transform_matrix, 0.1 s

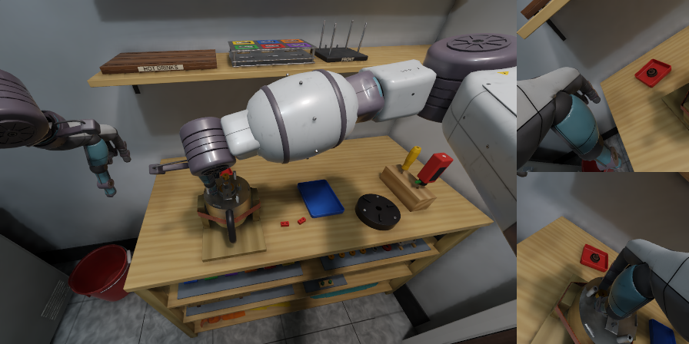R 625 44 200, 4 0 -100, 100 1 4, 3, tips 21 41 153, 24 76 154, 9 54 84. L 637 272 279, 0 0 -100, -100 0 0, 72, tips 22 5 153, 21 -120 154, 8 -54 93. Base. Head -10 42. Camera 203 -14 619, 73 -13 -67, -17 -99 0
right matrix: -0.006 0.999 0.041 0.625 1.000 0.006 0.000 0.044 0.000 0.041 -0.999 0.200; gripper: 0.003; thumb: 0.021 0.041 0.153; index: 0.024 0.076 0.154; middle: 0.009 0.054 0.084
left matrix: 0.003 -1.000 0.003 0.637 -1.000 -0.003 0.001 0.272 -0.001 -0.003 -1.000 0.279; gripper: 0.072; thumb: 0.022 0.005 0.153; index: 0.021 -0.120 0.154; middle: 0.008 -0.054 0.093
base: 0.000 0.000 0.000
head: -0.173 0.734

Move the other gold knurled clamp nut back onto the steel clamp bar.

right matrix: -0.006 0.999 0.041 0.626 1.000 0.006 0.000 0.044 0.000 0.041 -0.999 0.202; gripper: 0.000; thumb: 0.022 0.054 0.149; index: 0.025 0.063 0.151; middle: 0.009 0.054 0.081
left gripper: 0.071; thumb: 0.022 0.004 0.153; middle: 0.008 -0.054 0.092
head: -0.176 0.734
